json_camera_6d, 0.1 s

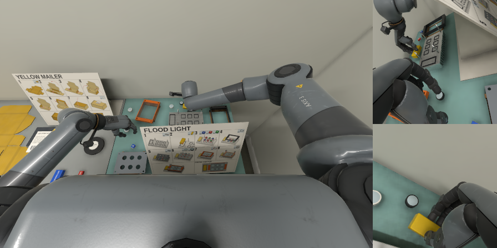R 12 -122 785, -3 60 80, 19 -78 60, 15, tips 17 31 123, 25 62 124, 6 63 123, -13 41 58. L -281 43 608, 0 47 88, -87 43 -23, 18, tips 17 -22 124, 26 -71 125, 6 -44 75, -13 -40 67. Base. Head 0 62. Camera 687, 0 -47 -88
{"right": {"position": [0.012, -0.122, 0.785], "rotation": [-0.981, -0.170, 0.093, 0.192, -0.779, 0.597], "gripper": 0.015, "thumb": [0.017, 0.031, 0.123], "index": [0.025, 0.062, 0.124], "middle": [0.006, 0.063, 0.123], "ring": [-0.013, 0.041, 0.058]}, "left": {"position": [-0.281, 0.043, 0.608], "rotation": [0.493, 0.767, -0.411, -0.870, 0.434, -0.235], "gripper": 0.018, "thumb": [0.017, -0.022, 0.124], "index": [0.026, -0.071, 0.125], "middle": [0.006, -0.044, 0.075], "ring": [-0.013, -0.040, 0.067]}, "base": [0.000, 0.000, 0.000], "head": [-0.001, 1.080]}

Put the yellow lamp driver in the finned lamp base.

{"right": {"position": [0.006, -0.131, 0.752], "rotation": [-0.994, 0.097, -0.051, -0.109, -0.811, 0.575], "gripper": 0.000, "thumb": [0.018, 0.045, 0.118], "index": [0.024, 0.056, 0.122], "middle": [0.006, 0.056, 0.121], "ring": [-0.013, 0.041, 0.058]}, "left": {"position": [-0.281, 0.043, 0.607], "rotation": [0.493, 0.767, -0.410, -0.870, 0.434, -0.235], "gripper": 0.018, "thumb": [0.017, -0.022, 0.124], "index": [0.026, -0.071, 0.125], "middle": [0.006, -0.044, 0.075], "ring": [-0.013, -0.040, 0.067]}, "base": [0.000, 0.000, 0.000], "head": [-0.002, 1.079]}
